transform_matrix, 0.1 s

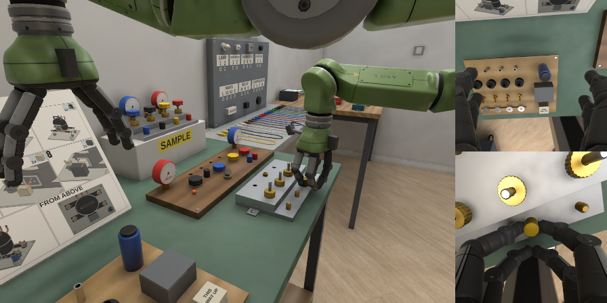R 338 -140 11, 0 0 -100, -26 -97 0, 14, tips 18 -14 145, 18 16 146, -18 8 146, -18 -5 146. L 529 324 194, 0 0 -100, 0 -100 0, 126, tips 18 74 147, 18 -74 147, -18 -74 147, -18 74 147. Base. Camera 156 473 323, 55 -76 -35, -81 -59 0
right matrix: 0.965 -0.260 0.003 0.338 -0.260 -0.965 -0.001 -0.140 0.003 0.001 -1.000 0.011; gripper: 0.014; thumb: 0.018 -0.014 0.145; index: 0.018 0.016 0.146; middle: -0.018 0.008 0.146; ring: -0.018 -0.005 0.146
left matrix: 1.000 0.000 -0.002 0.529 0.000 -1.000 0.000 0.324 -0.002 0.000 -1.000 0.194; gripper: 0.126; thumb: 0.018 0.074 0.147; index: 0.018 -0.074 0.147; middle: -0.018 -0.074 0.147; ring: -0.018 0.074 0.147
base: 0.000 0.000 0.000

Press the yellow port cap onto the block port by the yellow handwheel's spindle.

right matrix: 0.965 -0.263 0.004 0.338 -0.263 -0.965 -0.002 -0.140 0.004 0.001 -1.000 0.012; gripper: 0.015; thumb: 0.018 -0.014 0.144; index: 0.018 0.017 0.145; middle: -0.018 0.008 0.145; ring: -0.018 -0.006 0.145
left matrix: 1.000 0.000 -0.001 0.529 0.000 -1.000 0.001 0.323 -0.001 -0.001 -1.000 0.193
